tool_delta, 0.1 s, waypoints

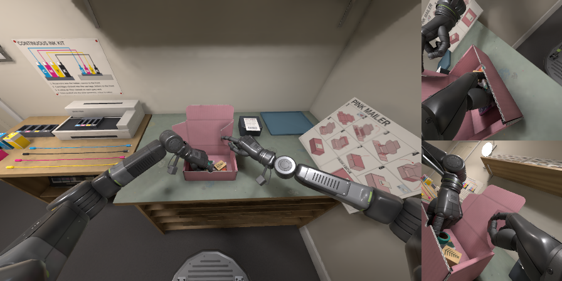R 95 463 424, -52 68 52, -47 -73 49, 0, tips 32 78 94, 31 111 121, 5 40 64, -9 38 59, -22 37 54. L -55 558 370, -9 99 12, -100 -9 -1, 0, tips 33 -78 94, 28 -110 121, 5 -40 64, -10 -38 59, -21 -37 55. Base. Head -1 42. Camera 577, 0 70 72, 100 0 0

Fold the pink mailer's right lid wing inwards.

R498502505501499500500t501500500i499500500m500500500r500500500l500500500 L503500512494500500500t500500500i501500501m500500500r500500500l499500501 B500500500 E499500
